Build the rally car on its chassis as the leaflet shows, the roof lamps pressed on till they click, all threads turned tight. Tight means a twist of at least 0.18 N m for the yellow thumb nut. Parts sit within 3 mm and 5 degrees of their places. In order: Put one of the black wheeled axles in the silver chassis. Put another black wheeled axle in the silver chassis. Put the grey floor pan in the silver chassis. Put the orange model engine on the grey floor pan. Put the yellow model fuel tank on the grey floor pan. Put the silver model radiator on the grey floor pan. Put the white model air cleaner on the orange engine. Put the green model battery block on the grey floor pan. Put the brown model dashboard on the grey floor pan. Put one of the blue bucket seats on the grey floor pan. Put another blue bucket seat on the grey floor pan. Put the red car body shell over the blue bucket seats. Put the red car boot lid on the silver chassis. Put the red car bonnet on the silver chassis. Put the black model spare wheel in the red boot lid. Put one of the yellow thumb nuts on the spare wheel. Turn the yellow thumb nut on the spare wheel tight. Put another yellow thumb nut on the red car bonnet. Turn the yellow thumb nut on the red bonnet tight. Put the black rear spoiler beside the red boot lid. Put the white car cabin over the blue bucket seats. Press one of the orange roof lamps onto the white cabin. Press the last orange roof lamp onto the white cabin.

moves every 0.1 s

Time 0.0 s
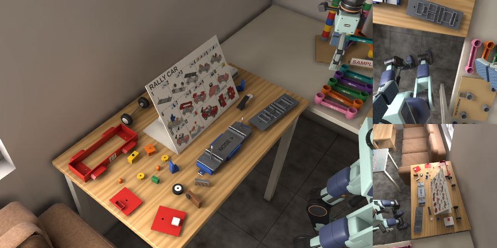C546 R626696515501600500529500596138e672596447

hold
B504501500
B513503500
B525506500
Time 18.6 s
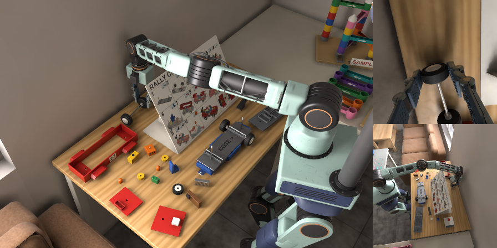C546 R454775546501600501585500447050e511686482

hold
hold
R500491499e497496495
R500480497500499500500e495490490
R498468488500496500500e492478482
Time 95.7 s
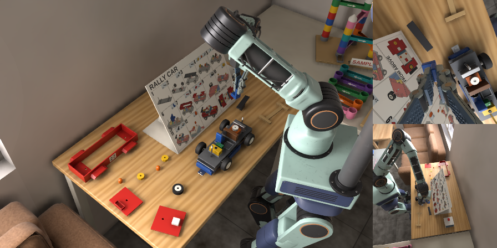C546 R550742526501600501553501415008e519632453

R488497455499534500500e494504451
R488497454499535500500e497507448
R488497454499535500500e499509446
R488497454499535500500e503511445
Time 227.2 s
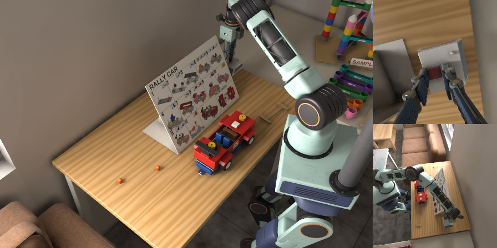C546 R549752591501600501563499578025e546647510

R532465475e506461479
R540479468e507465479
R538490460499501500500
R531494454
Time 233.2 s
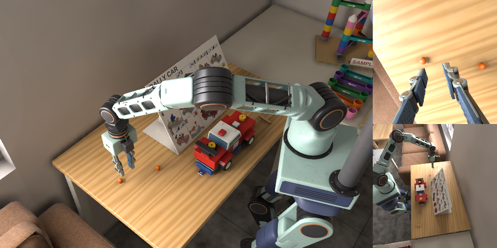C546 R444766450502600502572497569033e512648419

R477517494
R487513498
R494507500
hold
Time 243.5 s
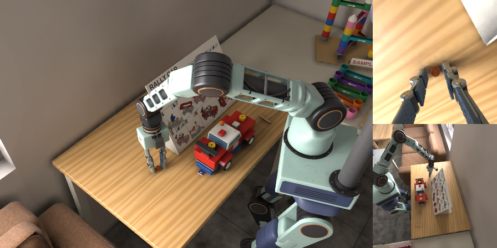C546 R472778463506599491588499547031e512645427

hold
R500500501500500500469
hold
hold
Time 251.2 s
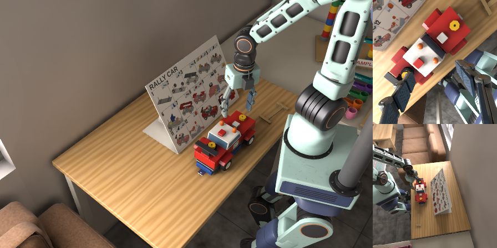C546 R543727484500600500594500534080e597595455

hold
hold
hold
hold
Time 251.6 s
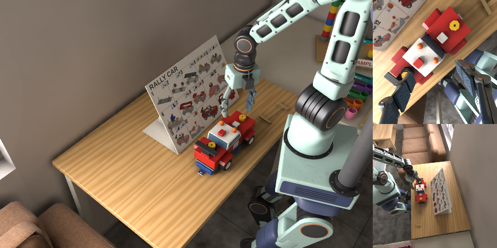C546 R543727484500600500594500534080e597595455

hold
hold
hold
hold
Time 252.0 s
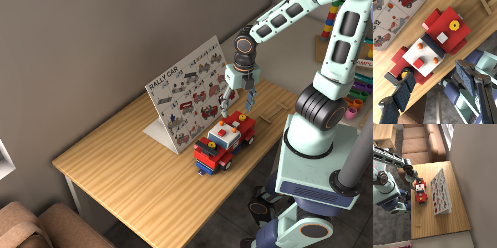C546 R543727484500600500594500534080e597595455

done
